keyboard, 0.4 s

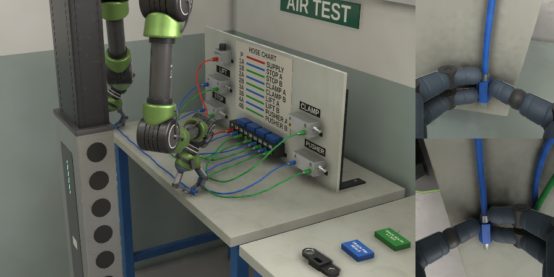R -63 923 1932, 11 99 -3, 88 -9 46, 8, tips 0 -13 130, 12 11 131, -12 13 131. L -421 922 2602, 4 99 11, -87 9 -48, 8, tips 0 13 130, 12 -12 131, -12 -13 131. Base. Camera 1776, 0 35 94, 100 1 0

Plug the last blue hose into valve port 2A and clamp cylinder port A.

R> x8 thumb 0 1 -2 index 0 -1 -1 middle 0 0 -1 L> x8 thumb 0 -15 -15 index 0 11 -9 middle 0 12 -10
